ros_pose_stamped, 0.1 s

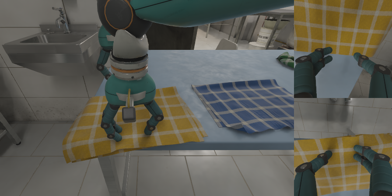R 426 31 819, 5 2 -100, -11 99 2, 50, tips 0 -34 146, 12 33 147, -12 33 147. L 574 67 876, -1 -4 -100, -21 98 -4, 50, tips 0 34 146, 12 -33 146, -12 -33 147. Base. Head 0 34. Camera 196 0 1065, 83 0 -56, 0 -100 0
right_pose: {position: {x: 0.4258, y: 0.0314, z: 0.8187}, orientation: {x: -0.056, y: 0.998, z: 0.011, w: 0.025}}
right_gripper: {position: 0.0498}
right_thumb: {thumb_x: 0.0000, thumb_y: -0.0343, thumb_z: 0.1457}
right_index: {index_x: 0.0115, index_y: 0.0327, index_z: 0.1470}
right_middle: {middle_x: -0.0115, middle_y: 0.0325, middle_z: 0.1466}
left_pose: {position: {x: 0.5743, y: 0.0672, z: 0.8757}, orientation: {x: 0.105, y: -0.994, z: 0.022, w: 0.005}}
left_gripper: {position: 0.0498}
left_thumb: {thumb_x: 0.0000, thumb_y: 0.0341, thumb_z: 0.1456}
left_index: {index_x: 0.0115, index_y: -0.0327, index_z: 0.1464}
left_middle: {middle_x: -0.0115, middle_y: -0.0330, middle_z: 0.1467}
base: {forward: 0.0000, left: 0.0000, turn_left: 0.000}
head: {pan: -0.002, tilt: 0.599}

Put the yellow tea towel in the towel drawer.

right_pose: {position: {x: 0.4259, y: 0.0311, z: 0.8175}, orientation: {x: -0.056, y: 0.998, z: 0.010, w: 0.025}}
right_gripper: {position: 0.0511}
right_thumb: {thumb_x: 0.0000, thumb_y: -0.0347, thumb_z: 0.1455}
right_index: {index_x: 0.0115, index_y: 0.0338, index_z: 0.1467}
right_middle: {middle_x: -0.0115, middle_y: 0.0322, middle_z: 0.1466}
left_pose: {position: {x: 0.5801, y: 0.0510, z: 0.8656}, orientation: {x: 0.064, y: -0.998, z: 0.009, w: 0.011}}
left_gripper: {position: 0.0501}
left_thumb: {thumb_x: 0.0000, thumb_y: 0.0338, thumb_z: 0.1457}
left_index: {index_x: 0.0115, index_y: -0.0325, index_z: 0.1465}
left_middle: {middle_x: -0.0115, middle_y: -0.0327, middle_z: 0.1467}
base: {forward: 0.0000, left: -0.0001, turn_left: 0.000}
